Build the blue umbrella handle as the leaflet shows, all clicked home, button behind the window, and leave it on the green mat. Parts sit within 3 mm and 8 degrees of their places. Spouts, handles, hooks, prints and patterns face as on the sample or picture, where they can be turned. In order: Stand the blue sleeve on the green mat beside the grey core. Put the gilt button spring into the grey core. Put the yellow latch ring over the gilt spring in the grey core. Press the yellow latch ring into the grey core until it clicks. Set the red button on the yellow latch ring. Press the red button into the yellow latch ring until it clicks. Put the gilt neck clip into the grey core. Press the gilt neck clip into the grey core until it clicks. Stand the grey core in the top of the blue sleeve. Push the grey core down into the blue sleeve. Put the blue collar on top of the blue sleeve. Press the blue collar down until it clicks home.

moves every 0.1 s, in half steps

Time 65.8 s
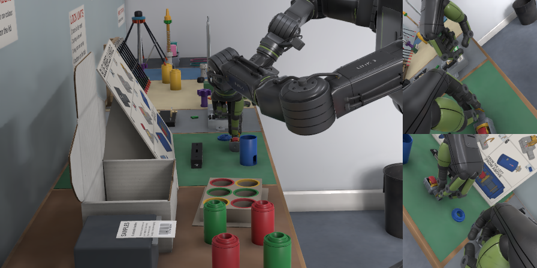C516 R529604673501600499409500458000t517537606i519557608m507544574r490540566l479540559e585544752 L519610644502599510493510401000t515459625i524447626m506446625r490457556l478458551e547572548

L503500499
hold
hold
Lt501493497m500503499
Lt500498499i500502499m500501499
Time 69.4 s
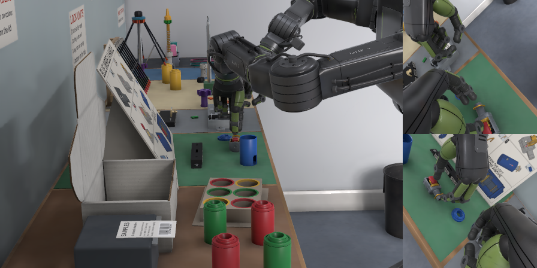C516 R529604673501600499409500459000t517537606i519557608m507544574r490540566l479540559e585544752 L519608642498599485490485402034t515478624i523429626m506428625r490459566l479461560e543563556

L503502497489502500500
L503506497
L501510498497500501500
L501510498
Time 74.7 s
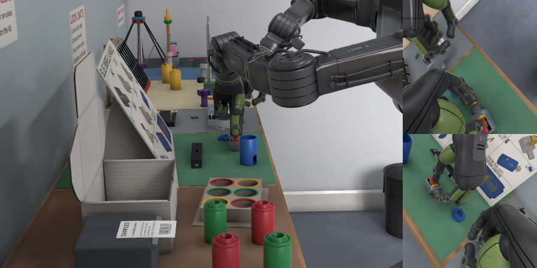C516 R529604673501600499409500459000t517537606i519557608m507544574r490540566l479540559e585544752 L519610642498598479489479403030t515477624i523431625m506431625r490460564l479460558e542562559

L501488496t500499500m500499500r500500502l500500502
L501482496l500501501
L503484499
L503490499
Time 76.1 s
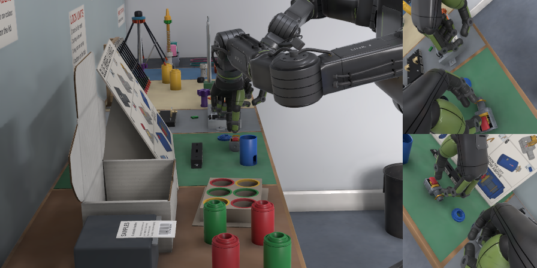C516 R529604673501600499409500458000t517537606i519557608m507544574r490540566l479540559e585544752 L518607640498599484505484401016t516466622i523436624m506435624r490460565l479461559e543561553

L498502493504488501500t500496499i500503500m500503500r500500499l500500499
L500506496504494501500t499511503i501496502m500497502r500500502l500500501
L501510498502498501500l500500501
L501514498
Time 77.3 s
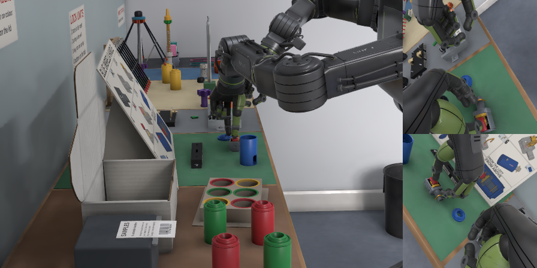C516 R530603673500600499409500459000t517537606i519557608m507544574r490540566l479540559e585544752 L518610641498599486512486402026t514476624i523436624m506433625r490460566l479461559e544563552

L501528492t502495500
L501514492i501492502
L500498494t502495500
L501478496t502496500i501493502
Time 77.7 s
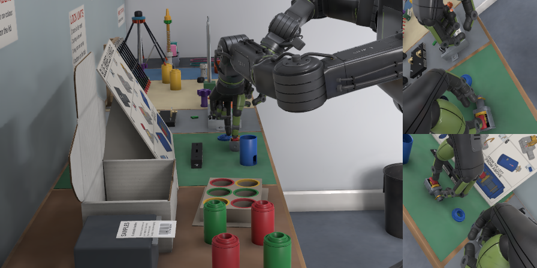C516 R529604673501600499409500459000t517537606i519557608m507544574r490540566l479540559e585544752 L518609640499599486512486402024t515472624i524432626m506433625r490460566l479461559e544563552

L503464497
L503470497t500501500i500503500
L503486499t499503500i499505499
hold
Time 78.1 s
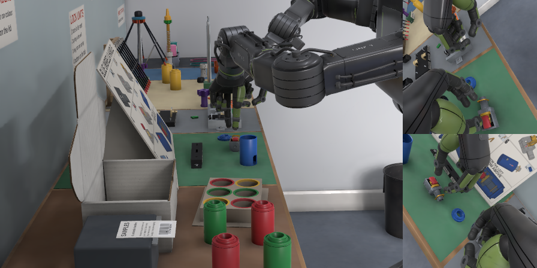C516 R529604673501600499409500459000t517537606i519557608m507544574r490540566l479540559e585544752 L518604640498599486512486402024t516471624i524431626m506433625r490460566l479461559e543560551

hold
L506502502498506499500t499505500i500496500m500495500
L509506505494512498500
L510510508493514497500
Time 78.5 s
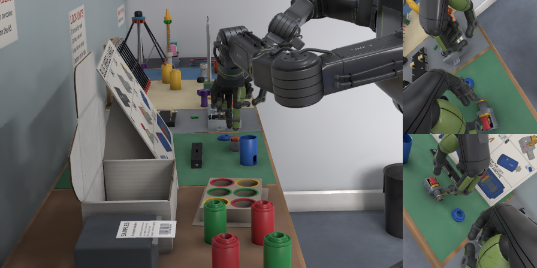C516 R529604673501600499409500459000t517537606i519557608m507544574r490540566l479540559e585544752 L519605640499599484507484402031t515476624i524429626m506430625r490460566l479461559e543560553

L510508508493514497500m500499500
L507508505494510498500t500501500
L504510501496506499500e498498510
L504512500e499498504
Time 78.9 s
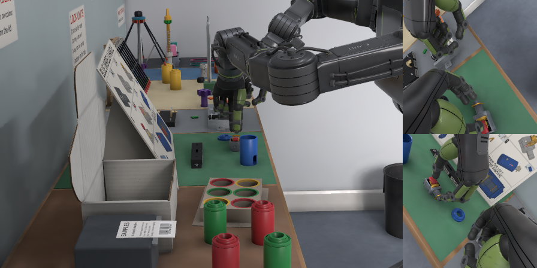C516 R529604673501600499409500459000t517537606i519557608m507544574r490540566l479540559e585544752 L520608642499598480499480402034t515478624i524428626m506429625r490460566l479461559e542560557

L503510499
L501510498
L501508498
hold
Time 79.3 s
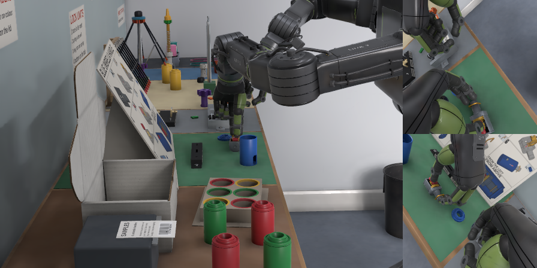C516 R529604673500600499409500458000t517537606i519557608m507544574r490540566l479540559e585544752 L520610642499598479499479402034t515478624i524428626m506429625r490460566l479461559e542561557

hold
hold
Lt500499500i500503500m500501500
Lt501496499i500504499m500502499r500500499l500500499
Lr500500498l500499498
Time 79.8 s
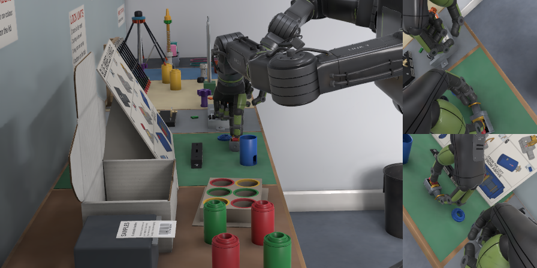C516 R529604673501600499409500459000t517537606i519557608m507544574r490540566l479540559e585544752 L520610642499598479499479402031t515477624i524432625m506430625r490460565l479461559e542561557

Lm500501500r500500497
Lt500498500l500500498
hold
Lr500499499
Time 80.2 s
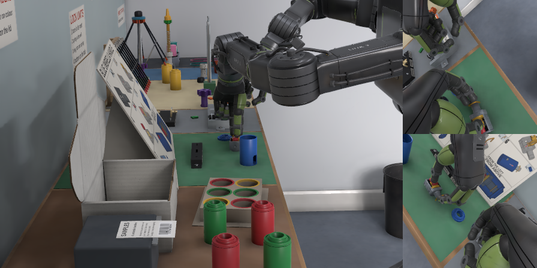C516 R529604673501600499409500459000t517537606i519557608m507544574r490540566l479540559e585544752 L520610642499598479499479402029t515475624i524432625m506430625r490460563l478461557e542561557

Lt500498500m500501500
hold
Li500501500
hold
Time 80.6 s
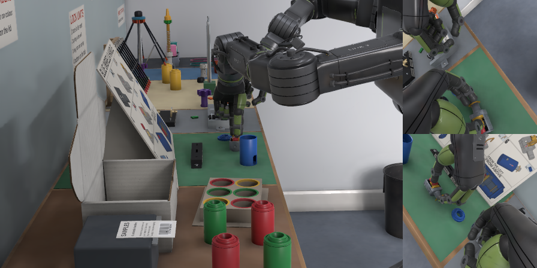C516 R529604673501600499409500459000t517537606i519557608m507544574r490540566l479540559e585544752 L520610642499598479499479402028t515475624i524432625m506431625r490459562l478461557e542561557

Lt500498500
hold
Lm500501500
Lt500497500i500501500
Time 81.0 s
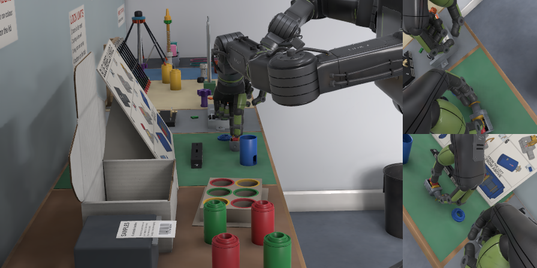C516 R529604673501600499409500459000t517537606i519557608m507544574r490540566l479540559e585544752 L520610642499598479499479402028t515475624i524433625m506431625r490459562l478461557e542561557

hold
hold
Lt500499500i500499500m500501500r500501503l501500502
Lt500498500m500502500
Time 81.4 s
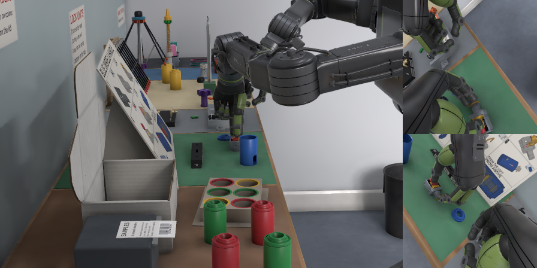C516 R529604673501600499409500459000t517537606i519557608m507544574r490540566l479540559e585544752 L520610642499598479499479402028t515475625i524432625m506432625r490460564l479461558e542561557

Lt500501500i500497500m500499500l500500502
Li500498500r500500502
Lm500498500l500500501
L501494496
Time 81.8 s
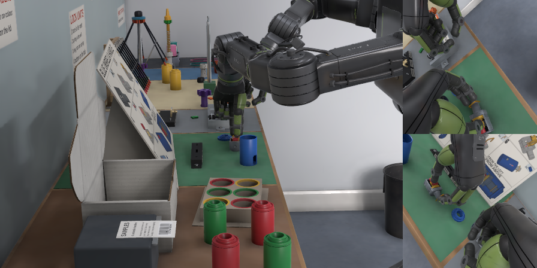C516 R529604673501600499409500459000t517537606i519557608m507544574r490540566l479540559e585544752 L520610642499598479499479402030t515476625i524430625m506430625r491460566l479461559e542561557

L501486496
L501480498502498501500
L500482496504494501500
L497484492506490502500
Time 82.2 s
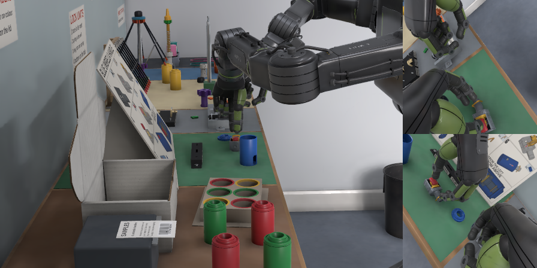C516 R529604673501600499409500459000t517537606i519557608m507544574r490540566l479540559e585544752 L520607641499598481502481402030t515476625i524430625m506430625r491460566l479461560e542560556

L495486492509488504500
L495488490509486504500
L497490490507488503500
L498492495
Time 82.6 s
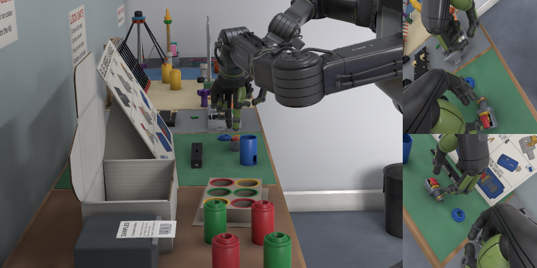C516 R529604673501600499409500459000t517537606i519557608m507544574r490540566l479540559e585544752 L518605640498599487511487401030t515476625i524430625m506430625r491460566l479461560e543560551

L501496498502498501500
hold
hold
L508502501498506499500
L518506505496514499500
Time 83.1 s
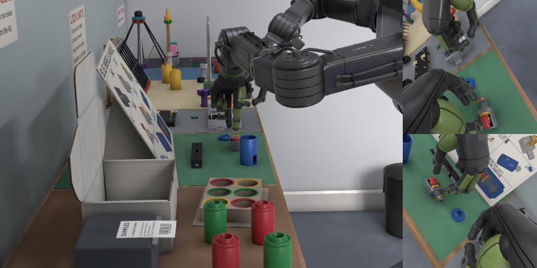C516 R529604673501600499409500459000t517537606i519557608m507544574r490540566l479540559e585544752 L519605640498599486510487401030t515476625i524430625m506430625r491460566l479461560e543560551

L521506506496518499500
L521506506496518499500
L521508506496516499500
L519508505496514499500
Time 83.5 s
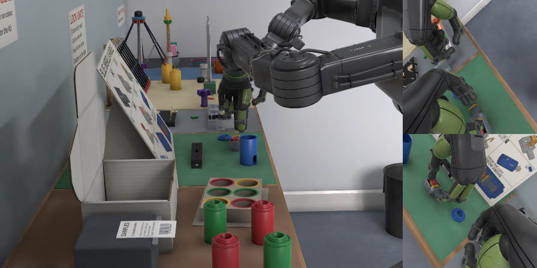C516 R529604673501600499409500459000t517537606i519557608m507544574r490540566l479540559e585544752 L523607642498599484497484401030t515476625i524430625m506430625r491460566l479461560e543561554

L514508503498510499500
L508510501498506499500
L505512498
L501510496
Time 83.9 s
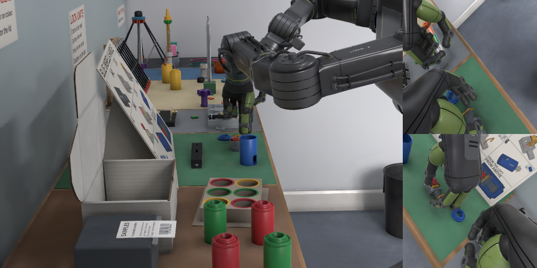C516 R529604673501600499409500459000t517537606i519557608m507544574r490540566l479540559e585544752 L525610642498598482491482402030t515476625i524430625m506430625r491460566l479461560e543562555

L500506496
L500502494
hold
hold
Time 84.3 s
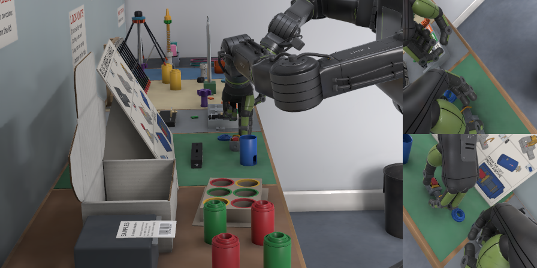C516 R529604673501600499409500459000t517537606i519557608m507544574r490540566l479540559e585544752 L525611641498598482491482402030t515476625i524430625m506430625r491460566l479461560e543563555

L503496499
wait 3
L501498496
hold
hold
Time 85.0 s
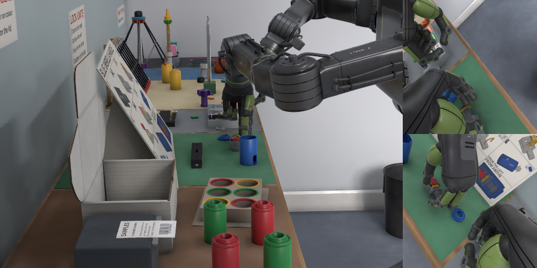C516 R529604673501600499409500459000t517537606i519557608m507544574r490540566l479540559e585544752 L525610641498598482491482402030t515476625i524430625m506430625r491460566l479461560e543563554

hold
L501498496
hold
hold
hold
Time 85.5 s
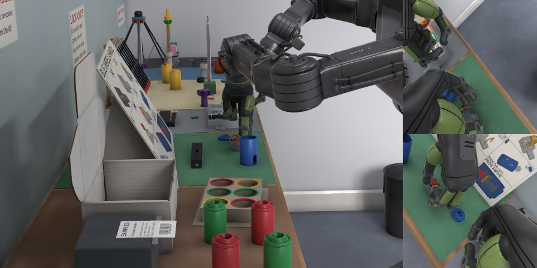C516 R529604673501600499409500459000t517537606i519557608m507544574r490540566l479540559e585544752 L525610641498598482491482402030t515476625i524430625m506430625r491460566l479461560e543563554

L501498496
hold
L501498496
hold
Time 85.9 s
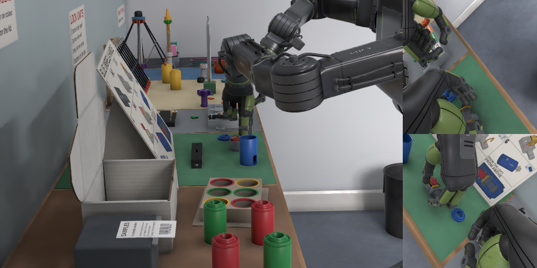C516 R529604673501600499409500459000t517537606i519557608m507544574r490540566l479540559e585544752 L525611641498598482491482402030t515476625i524430625m506430625r491460566l479461560e543563554

hold
L501498503500502500500
L500496504
L501488503
